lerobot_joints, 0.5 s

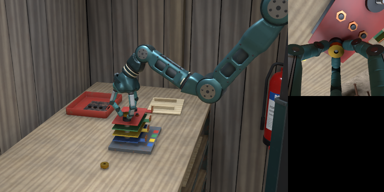R joints 55 29 89 14 -80 161, 395 -401 985, 0 0 -100, -84 55 0, 27, tips 0 -22 151, 20 11 152, -18 10 152. Torso joints 771. Base. Camera 1003 844 1555, -45 -82 -34, -88 48 0
{"j1.pos": 54.9, "j2.pos": 28.8, "j3.pos": 89.2, "j4.pos": 14.1, "j5.pos": -80.1, "j6.pos": 160.8, "grip.pos": 18, "thumb_x.pos": 0.0, "thumb_y.pos": -22.3, "thumb_z.pos": 151.4, "index_x.pos": 19.7, "index_y.pos": 11.4, "index_z.pos": 151.6, "middle_x.pos": -18.0, "middle_y.pos": 10.4, "middle_z.pos": 151.8, "t1.pos": 771.0, "forward.pos": 0.0, "left.pos": 0.0, "turn_left.pos": 0.0}

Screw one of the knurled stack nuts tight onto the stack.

{"j1.pos": 59.8, "j2.pos": 39.1, "j3.pos": 70.1, "j4.pos": 40.9, "j5.pos": -103.0, "j6.pos": 104.1, "grip.pos": 19, "thumb_x.pos": 0.0, "thumb_y.pos": -22.1, "thumb_z.pos": 153.1, "index_x.pos": 21.8, "index_y.pos": 12.4, "index_z.pos": 152.4, "middle_x.pos": -17.3, "middle_y.pos": 10.6, "middle_z.pos": 152.8, "t1.pos": 770.9, "forward.pos": -0.3, "left.pos": 0.0, "turn_left.pos": 0.0}
